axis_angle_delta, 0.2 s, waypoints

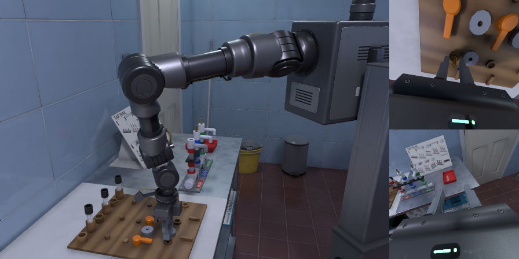R 604 -215 294, 66 67 -35, 71 -70 0, 48. L 147 570 49, 0 0 -100, 82 -57 0, 24. Camera -646 788 682, 88 -35 -33, -37 -93 -1

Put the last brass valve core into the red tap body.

right position: 0.1 -0.1 0.0
left position: 0.0 0.0 0.0; rotation: -0.21 -0.28 -0.94 0.2; gripper: 0.0
